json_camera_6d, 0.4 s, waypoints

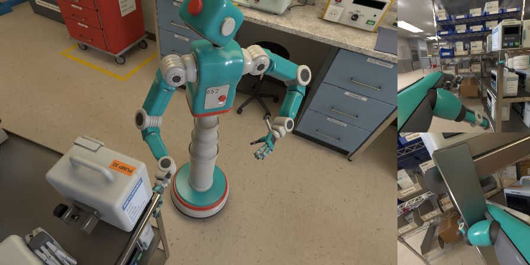R -130 258 741, 37 85 -37, -92 28 -27, 0, tips 12 37 75, 13 40 80, 3 27 81, -8 33 79, -18 41 72. L 211 62 899, -86 45 24, -2 -48 87, 63, tips 10 8 81, 14 -69 82, 3 -70 83, -8 -70 80, -19 -69 68. Camera 1563, 4 -64 -77
{"right": {"position": [-0.130, 0.258, 0.741], "rotation": [0.124, -0.442, -0.888, -0.922, 0.280, -0.268], "gripper": 0.000, "thumb": [0.012, 0.037, 0.075], "index": [0.013, 0.040, 0.080], "middle": [0.003, 0.027, 0.081], "ring": [-0.008, 0.033, 0.079], "little": [-0.018, 0.041, 0.072]}, "left": {"position": [0.211, 0.062, 0.899], "rotation": [-0.510, -0.749, -0.423, -0.016, -0.484, 0.875], "gripper": 0.063, "thumb": [0.010, 0.008, 0.081], "index": [0.014, -0.069, 0.082], "middle": [0.003, -0.070, 0.083], "ring": [-0.008, -0.070, 0.080], "little": [-0.019, -0.069, 0.068]}}

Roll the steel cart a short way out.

{"right": {"position": [-0.112, 0.260, 0.740], "rotation": [0.139, -0.439, -0.888, -0.926, 0.261, -0.274], "gripper": 0.000, "thumb": [0.017, 0.061, 0.052], "index": [0.013, 0.029, 0.075], "middle": [0.005, 0.016, 0.074], "ring": [-0.008, 0.032, 0.079], "little": [-0.017, 0.041, 0.072]}, "left": {"position": [0.211, 0.062, 0.899], "rotation": [-0.510, -0.749, -0.423, -0.017, -0.483, 0.875], "gripper": 0.063, "thumb": [0.010, 0.008, 0.081], "index": [0.014, -0.069, 0.082], "middle": [0.003, -0.070, 0.083], "ring": [-0.008, -0.070, 0.080], "little": [-0.019, -0.069, 0.068]}}
